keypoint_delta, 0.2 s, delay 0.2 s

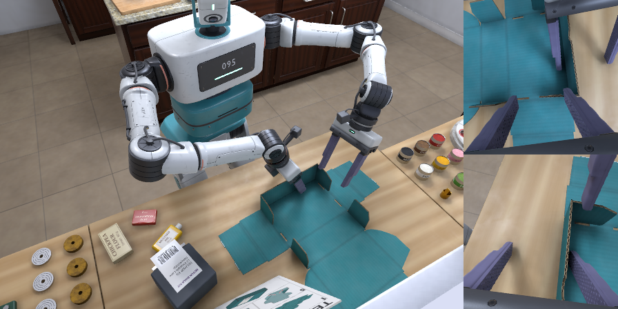R 184 807 603, 36 90 26, 54 2 -84, 97. L 299 738 567, -25 93 -27, -57 8 82, 79. Base. Camera 826, -1 75 66, 100 1 0

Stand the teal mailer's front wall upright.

R500515500490494505484508513 L513519478500496515490509518
